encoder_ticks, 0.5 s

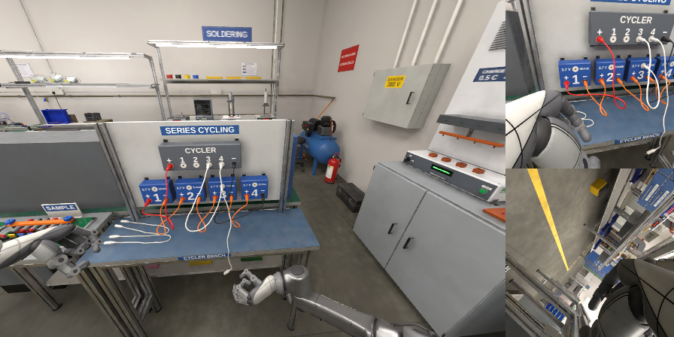R joints 25 32 -58 78 -38 43 -27, 545 21 664, 62 78 -8, -78 61 -16, 12, tips 16 31 123, 18 71 124, 7 47 80, -11 44 72. L joints -3 60 31 120 -94 79 -144, 450 361 962, 5 -57 -82, -100 -9 0, 11, tips 17 -31 122, 18 -70 123, 7 -47 80, -11 -43 71. Torso joints 609. Base. Camera 145 -6 1339, 90 -7 -44, -8 -100 0
2329,2417,1391,2937,1611,2536,1741,12,16,31,123,18,71,124,7,47,80,-11,44,72,2018,2732,2396,3416,984,2947,405,11,17,-31,122,18,-70,123,7,-47,80,-11,-43,71,609,0,0,2048

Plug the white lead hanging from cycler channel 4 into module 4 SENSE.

2275,2266,1474,2753,1767,2671,1641,12,16,31,123,18,70,124,7,47,79,-11,44,72,2018,2732,2396,3416,984,2947,406,11,16,-32,122,18,-70,123,7,-47,81,-11,-43,71,609,0,0,2048
